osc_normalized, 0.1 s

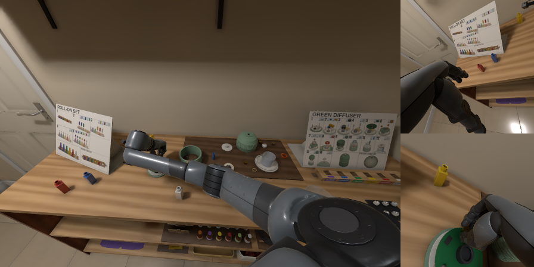R 686 -50 60, -1 1 -100, 67 -74 -2, 9, tips 16 34 123, 25 60 124, 6 60 124, -13 42 57. L 427 428 292, -1 1 -100, -100 0 1, 96, tips 17 13 122, 29 -106 123, 6 -107 125, -18 -107 121. Base. Head -25 38. Camera 128 -37 611, 71 -33 -62, -43 -90 0

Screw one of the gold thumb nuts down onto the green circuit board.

[-0.001, -0.001, 0.002, -0.002, 0.004, -0.132, 1.00, 0.000, 0.000, 0.000, 0.000, 0.000, 0.000, 0.000, 0.000, 0.000, 0.000, 0.000, 0.000, 0.000, 0.000, 0.000, 0.000, 0.000, 0.000, -1.00, 0.000, 0.000, 0.000, 0.000, 0.000, 0.000, 0.000, 0.000, 0.000, 0.000, 0.000, 0.000, 0.000, 0.000, 0.000, 0.000, 0.000]
